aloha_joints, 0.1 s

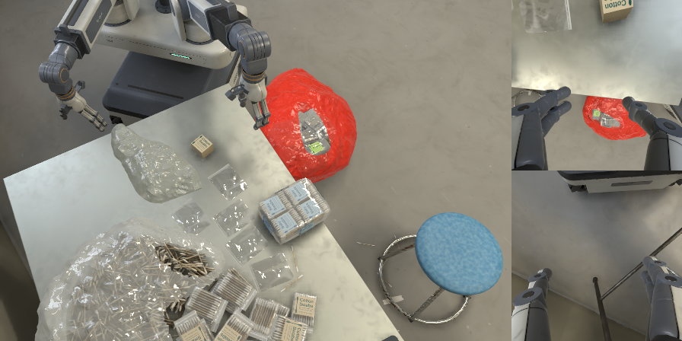R joints -5 91 13 0 -91 -85, 482 -131 384, 0 0 -100, 0 100 0, 126, tips 0 -75 146, 12 74 147, -12 74 147. L joints 40 115 127 4 -113 10, 451 480 613, 8 -2 -100, -67 -74 -4, 74, tips 0 46 145, 12 -45 146, -12 -45 146. Torso joints 112. Camera 1152 691 1597, -47 -13 -88, -27 96 0
[0.692, 2.015, 0.127, 0.073, -1.966, 0.175, 0.59, 0.000, 0.046, 0.145, 0.012, -0.045, 0.146, -0.012, -0.045, 0.146, -0.090, 1.586, 0.013, -0.001, -1.587, -1.481, 1.00, 0.000, -0.075, 0.146, 0.012, 0.074, 0.147, -0.012, 0.074, 0.147, 0.112]

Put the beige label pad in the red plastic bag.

[0.595, 2.014, 0.140, 0.104, -1.960, 0.426, 0.59, 0.000, 0.046, 0.145, 0.012, -0.046, 0.147, -0.012, -0.046, 0.146, -0.090, 1.586, 0.013, -0.001, -1.587, -1.481, 1.00, 0.000, -0.075, 0.146, 0.012, 0.074, 0.147, -0.012, 0.074, 0.147, 0.112]
